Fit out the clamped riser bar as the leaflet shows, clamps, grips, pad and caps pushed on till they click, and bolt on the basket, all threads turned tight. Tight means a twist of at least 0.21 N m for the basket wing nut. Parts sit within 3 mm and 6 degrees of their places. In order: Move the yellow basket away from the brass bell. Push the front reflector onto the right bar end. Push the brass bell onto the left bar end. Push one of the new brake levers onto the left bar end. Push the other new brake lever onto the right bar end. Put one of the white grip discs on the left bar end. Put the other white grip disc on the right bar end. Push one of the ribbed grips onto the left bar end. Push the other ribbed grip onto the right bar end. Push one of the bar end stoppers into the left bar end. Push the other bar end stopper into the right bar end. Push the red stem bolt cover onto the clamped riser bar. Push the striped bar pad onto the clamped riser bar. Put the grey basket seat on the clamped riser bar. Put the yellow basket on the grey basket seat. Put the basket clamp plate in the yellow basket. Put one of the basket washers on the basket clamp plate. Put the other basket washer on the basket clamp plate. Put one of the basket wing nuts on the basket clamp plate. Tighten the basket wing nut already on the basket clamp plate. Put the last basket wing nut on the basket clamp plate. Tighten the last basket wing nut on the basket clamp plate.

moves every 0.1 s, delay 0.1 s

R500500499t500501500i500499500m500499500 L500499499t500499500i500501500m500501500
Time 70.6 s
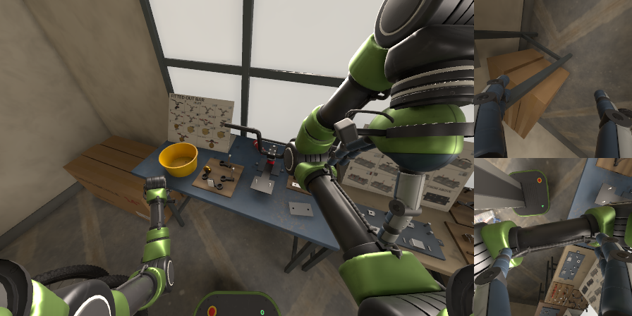C544 R552556290500600499500501600126t500425646i512574647m488574647e551581335 L402699367484588545495545411126t500575645i512426647m488426647e436655275

R497501501493495500500t500509500i500491500m500491500 L503498490500506503500t500491500i500509500m500509500
R493502504482487500500t500512500i500488500m500488500 L508496477501516506500t500488500i500512500m500512500
R488504507471480500500t500511500i500489500m500489500 L513495463502526510500t500489500i500511500m500511500
R485505509464477500500t500510499i500490499m500490499 L516495454502532513500t500489500i500511500m500511500
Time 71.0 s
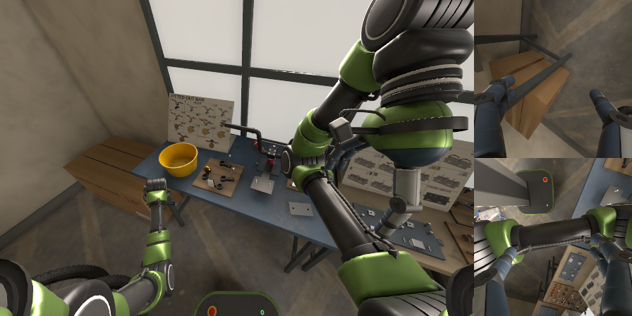C544 R551556291500600490494510599112t500435646i512564647m488564647e549584334 L403698363485587547487545412112t500566646i512436647m488436647e437656273

R483506509460476500500t500511500i500489500m500489500 L517494451502535514500t500489500i500511500m500511500
R483507510459476500500t500511500i500489500m500489500 L517493450501536515500t500489500i500511500m500511500
R482507511458477500500t500512500i500488500m500488500 L517492452500536515500t500489500i500511500m500511500
R482508512458478500500t500511500i500489500m500489500 L518490454498536516500t500489500i500511500m500511500
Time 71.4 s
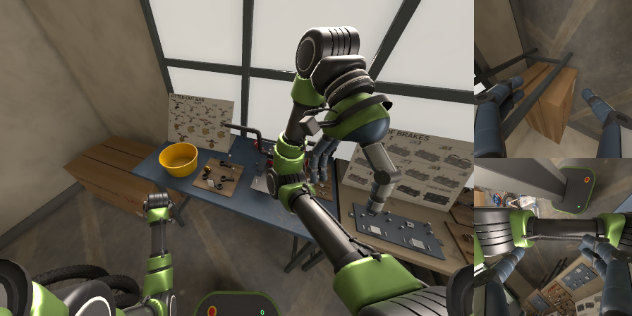C544 R546558293508587452470548582087t500447646i512551647m488551647e539601328 L408697349491584553450542424087t500553646i512448647m488448647e443660254

R482508512457480499500t500511500i500489500m500489500 L520488459495535518500t500489500i500511500m500511500
R481509512456482498500t500511500i500488500m500488500 L521485464493534519500t500489500i500512500m500512500
R481509513455484497500t500512500i500488500m500488500 L522483470490532521500t500489500i500512500m500512500
R481510514455486497500t500501500i500499500m500499500 L523481475488530522500t500488500i500512500m500512500
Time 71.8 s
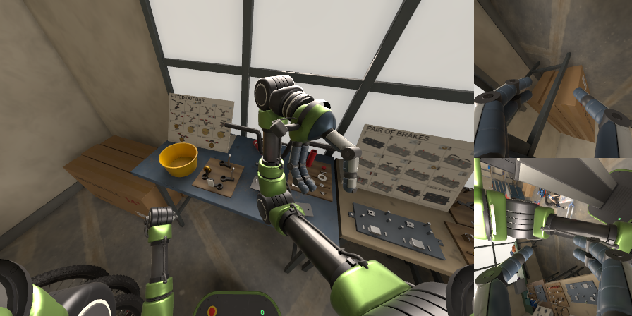C544 R541559296522557421457578545060t500461646i512538647m488538647e532618318 L414693337495586551419527447061t500540646i512462647m488462647e447661237

R481511514454489496500t500512498i500491499m500491499 L524479479487528523500t500488500i500512500m500512500
R481512515454492494500t500504500i500496500m500496500 L524479481486527524500t500494499i500504499m500504499
R480512516454495492500t500513497i500490498m500490498 L525478482485527524500t500482494i500514496m500514496
R480513517454498491500t500524492i500480495m500480495 L525478483485527525500t500495499i500504499m500504499
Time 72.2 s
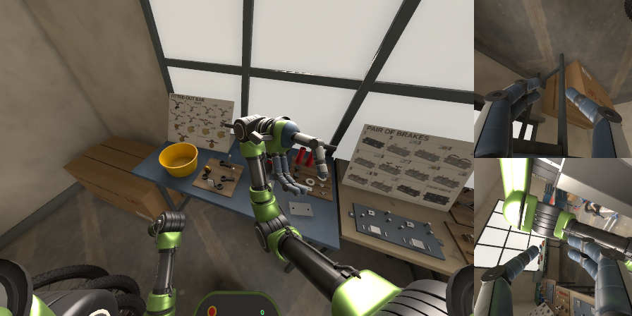C544 R535562301534513407458591498044t500470645i512530647m488530647e531634303 L421687330487590541404499472038t500528645i512473646m488473646e446660229

R480514518454502489500t500498500i500501500m500501500 L525478484485527524500t500485495i500512497m500512497
R481514519455506488500 L525478484485527524500t500504503i500497502m500497502
R481515519456510486500 L525478483485526524500t500506503i500497502m500497502
R481515520457513484500t500494502i500505501m500505501 L525479483485526525500t500509503
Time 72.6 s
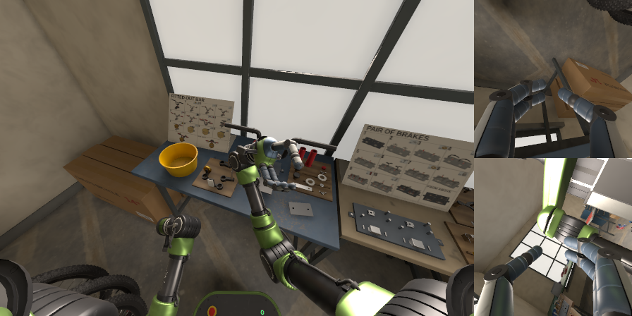C544 R529564307531465412468583455038t500472644i512527646m488527646e535647287 L428681325474591532404472503021t500518644i512480645m488480645e442659226

R481517521458516483500 L524479483485526525500
R481517522460518481500 L524479483485527524500
R481518524462520480500 L520482486488522520500
R480519524463522478500 L513488491492514513500
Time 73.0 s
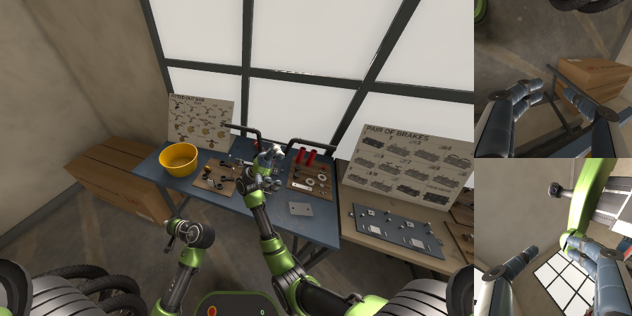C544 R522568314508426433471563428044t500469646i512530647m488530647e544656270 L435674320459587527419452534032t500525645i512477647m488477647e437659225

R480520525465523477500
R480522525467524475500 L502498498
R480523526469525474500
R481524527470526472500
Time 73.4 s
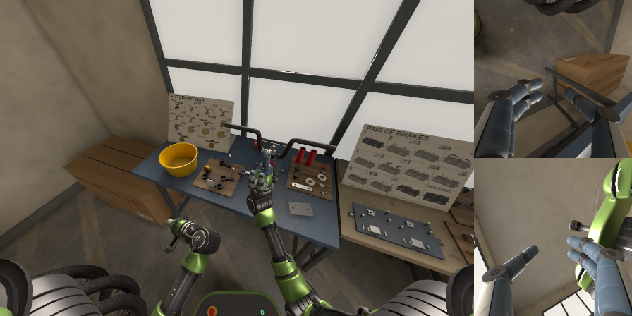C544 R515574323475409466465541416044t500469646i512530647m488530647e552660253 L437672319454585526427447543032t500525645i512476647m488476647e435658225

R481525527472526470500
R481526527474526468500
R482527526476525468500
R483527525477524468500
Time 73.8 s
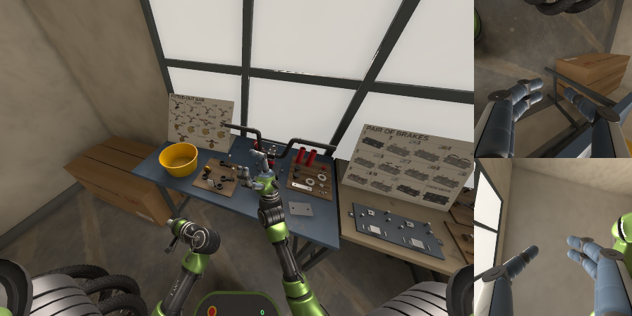C544 R508582332443418503453529417044t500469646i512530647m488530647e557661240 L437672319454585526427447543032t500525645i512476647m488476647e435658225

R485526523480521469500
R487525521482519470500
R490521517486515474500
R493516512490511479500
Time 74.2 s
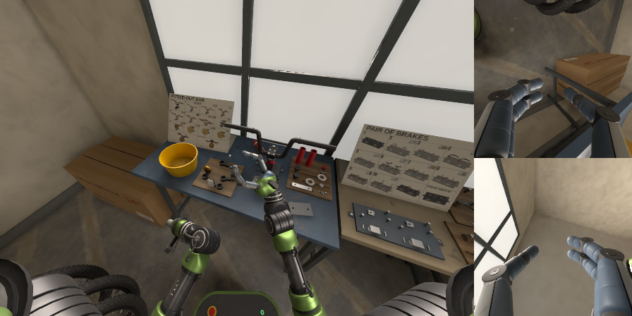C544 R503590341425443533444529422044t500469646i512530647m488530647e559660233 L437672319454585526427447543032t500525645i512476647m488476647e435658225

R494511507494507484500
R495509505495505488500
R496507505496505490500
R497507505496505491500
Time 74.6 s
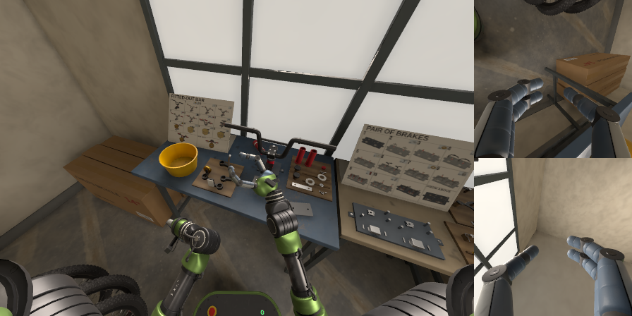C544 R501595344419460543443533425044t500469646i512530647m488530647e559660232 L437672319454585526427447543032t500525645i512476647m488476647e435658225

R496508507495506488500
R495512509493508483500
R494516511492510477500
R493520513492510473500
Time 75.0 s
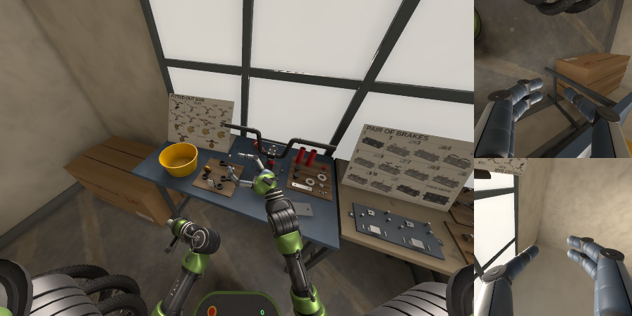C544 R500598346418474550443537426044t500469646i512530647m488530647e559660233 L437672319454585526427447543032t500525645i512476647m488476647e435658225

R493523513491511468500
R493526514489511464500
R494528512487511460500
R495530511486510458500
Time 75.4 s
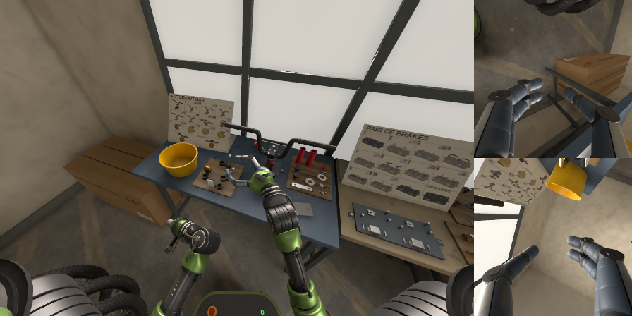C544 R497606351421506561449548428044t500469646i512530647m488530647e558661238 L437672319454585526427447543032t500525645i512476647m488476647e435658225

R497530508484509457500
R499530505482508457500
R501529502481507457500
R502528499479506457500
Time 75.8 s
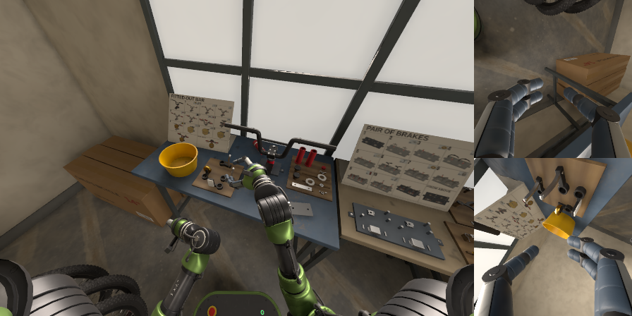C544 R497617354439549563465555424044t500469646i512530647m488530647e553661250 L437672319454585526427447543032t500525645i512476647m488476647e435658225

R502522497481504464500
R502514496487503476500
hold
hold
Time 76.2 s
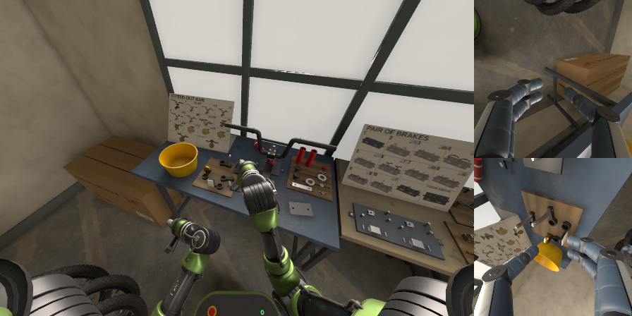C544 R498624353465576554481550416044t500469646i512530647m488530647e544658262 L437672319454585526427447543032t500525645i512476647m488476647e435658225

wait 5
L501499499
R501498499
hold
hold
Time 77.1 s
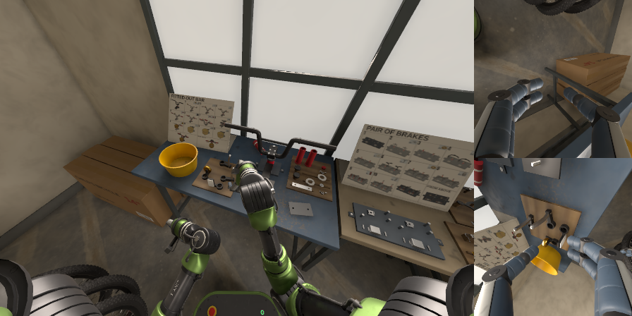C544 R498625353467578553482550415044t500469646i512530647m488530647e542657264 L437672319454585526427447543032t500525645i512476647m488476647e435658225

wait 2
R500498499 L500498499
R500495499e500495500 L500495499e500495499
R500489499e500489500 L500489499e500489499
R500482499e500482500 L500482499e500482499
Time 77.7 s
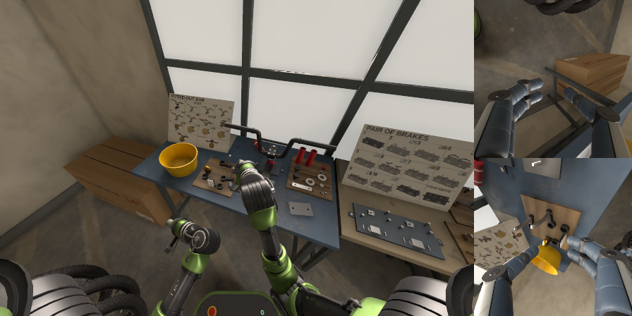C544 R498624353467578553482550415044t500469646i512530647m488530647e542657264 L437672319454585526427447543032t500525645i512476647m488476647e435658225

R500476498e500476501 L501475499e500476500
R500469498e498472503 L501469499e500473501
R501465499e497469505 L501464499e501471501
R501465499e498469504 L500466499e501470501
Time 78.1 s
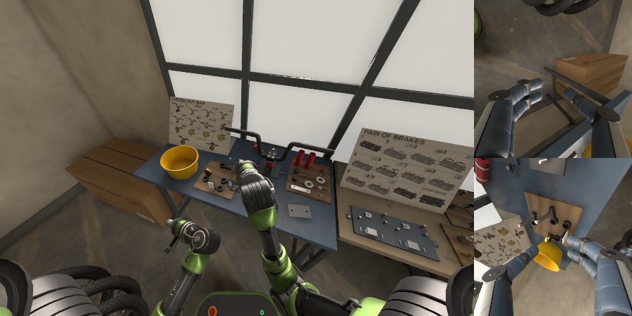C544 R498624353467578553482550415044t500469646i512530647m488530647e542657264 L437672319454585526427447543032t500525645i512476647m488476647e435658225

R501468499e499469502 L500468499e500470500
R500469499e500470501 L500470499e500470500
R500469499e500470501 L500469499e500470500
R500469499e499470501 L500469499e500470500
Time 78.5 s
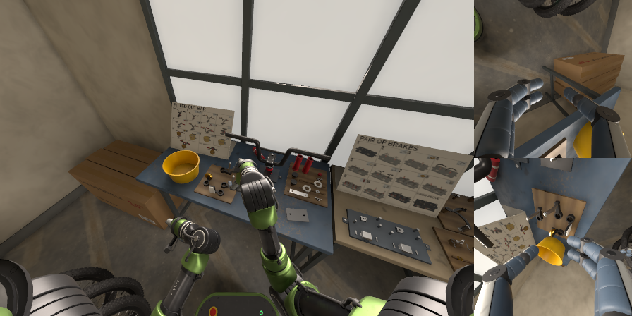C544 R498623353467578553482550415044t500469646i512530647m488530647e541657265 L437671319454585526427447543032t500525645i512476647m488476647e435658225

R500470499e500470500 L500470500e500470500
R501470499e500470500 L501469500e500470500
R501469499e500470501 L501469500e500470500
R501470499e500470500 L501470499e500470500
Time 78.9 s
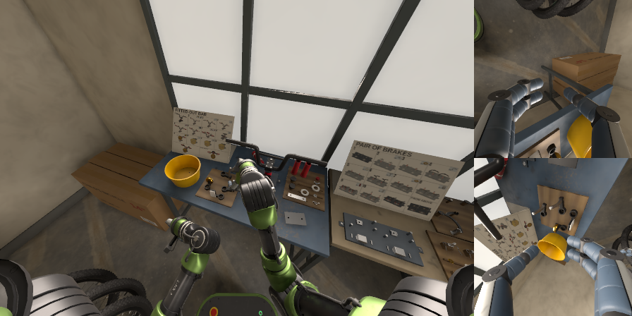C544 R498623353467578553482550415044t500469646i512530647m488530647e541657265 L437671319454585526427447543032t500525645i512476647m488476647e435658225

R500470499e500470501 L500470499e500470499
R500470499e500470500 L500470499e500470499
R500470499e500470500 L500470499e500470499
R501469499e500470501 L501469499e500470500
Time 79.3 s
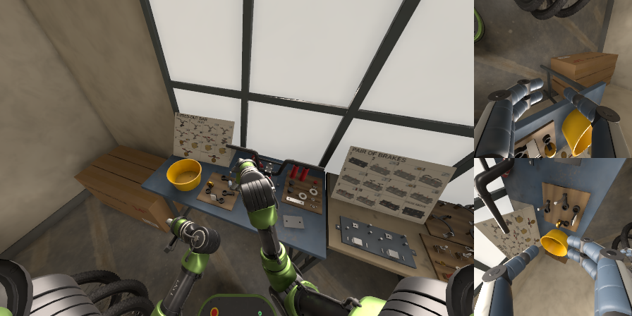C544 R498623353467578553482550415044t500469646i512530647m488530647e541657265 L437671319454585526427447543032t500525645i512476647m488476647e435658225

R501470499e500470500 L501470499e500470500
R501470499e500470500 L501469499e500470500
R500470499e500470500 L500470499e500470499
R500470498e500470500 L500470499e500470499
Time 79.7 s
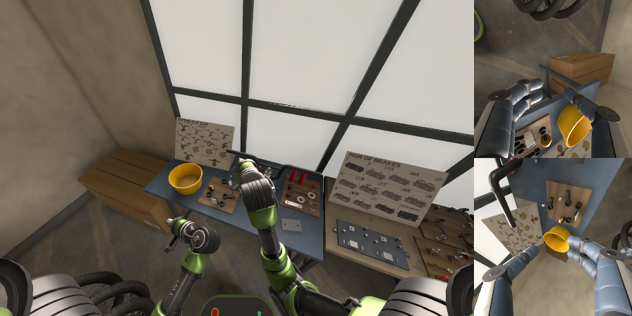C544 R498623353467578553482550415044t500469646i512530647m488530647e541657265 L437671319454585526427447543032t500525645i512476647m488476647e435658225

R500472498e501471498 L500472499e500470499
R501476498e503472495 L500476499e499470498
R501483499e503478496 L500483499e499476498
R501490499 L501490499
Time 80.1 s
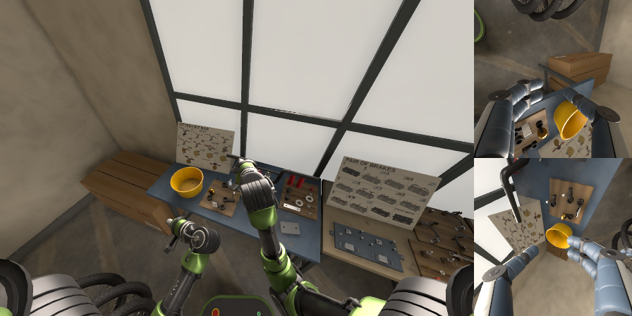C544 R498623353467578553482550415044t500469646i512530647m488530647e542657265 L437671319454585526427447543032t500525645i512476647m488476647e435658225

hold
hold
hold
R500498499
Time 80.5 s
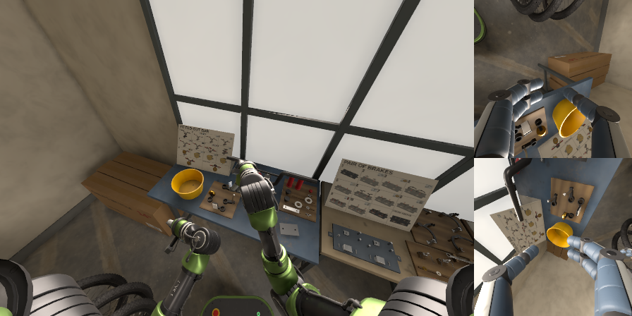C544 R498625353467578553482550415044t500469646i512530647m488530647e542657264 L437672319454585526427447543032t500525645i512476647m488476647e435658225

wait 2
B503501499
L500499499 B512502496
B525504492
B537506488
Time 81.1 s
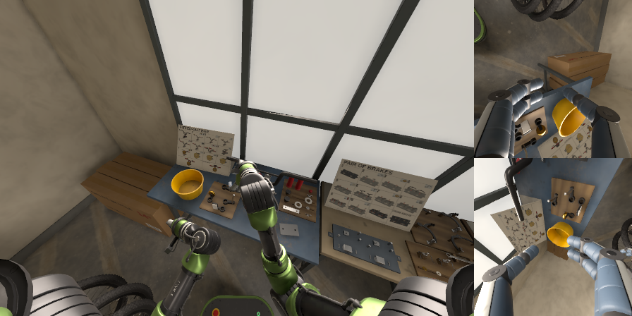C543 R498624354467578553482550415044t500469646i512530647m488530647e542657265 L437672319454585527427447543032t500525645i512476647m488476647e434658226

B547508485
B554509483
B558509482
B557509482
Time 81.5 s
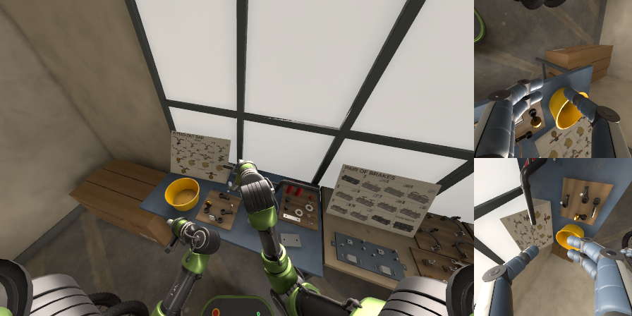C544 R498624353467578553482550415044t500469646i512530647m488530647e542657264 L437672319454585527427447543032t500525645i512476647m488476647e435658225

B553509483
B546508486
B536506489
B524504493
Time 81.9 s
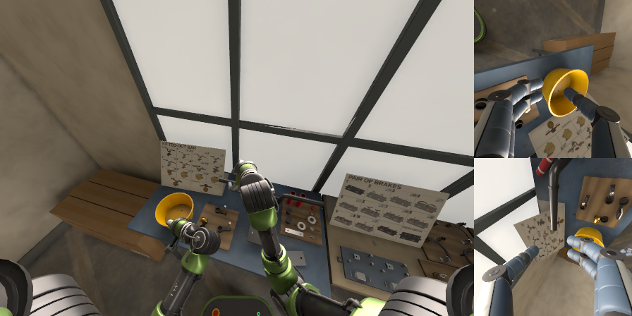C544 R498625353467578553482549415044t500469646i512530647m488530647e542657263 L437672318454585526427447543032t500525645i512476647m488476647e435658223

hold
hold
hold
hold
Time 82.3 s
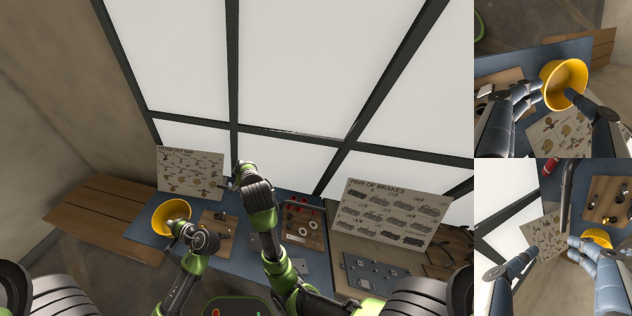C544 R498625352467578553482550415044t500469646i512530647m488530647e542657262 L437672317454585526427447543032t500525645i512476647m488476647e434658223

hold
hold
hold
hold
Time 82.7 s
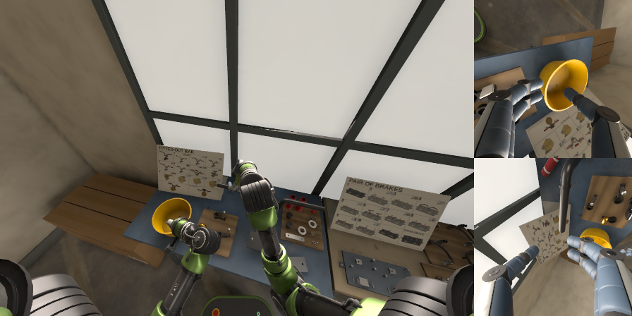C544 R498625353467578553482550415044t500469646i512530647m488530647e542657264 L437672319454585526427447543032t500525645i512476647m488476647e435658225

hold
L503507505
L506516515
L510527526
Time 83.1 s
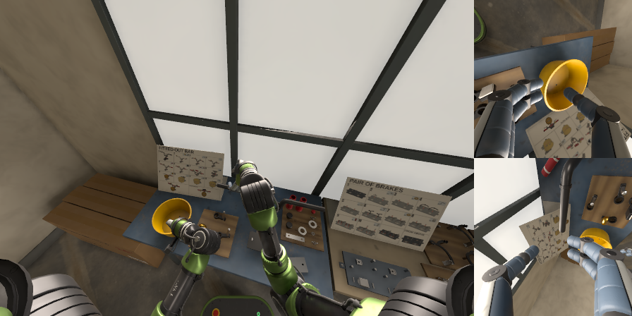C544 R498624353467578553482550415044t500469646i512530647m488530647e542657264 L437673319454585526427447543032t500525645i512476647m488476647e435658225

L512534532
L512534531501500500500
L511530527
L508520518
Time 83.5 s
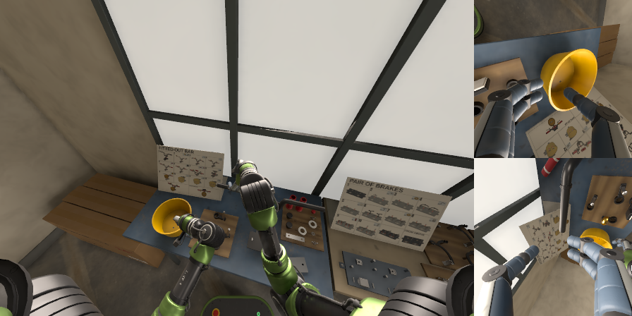C544 R498625353467578553482550415044t500469646i512530647m488530647e542657264 L440682327454585526427447543032t500525645i512476647m488476647e439660231

hold
hold
hold
hold
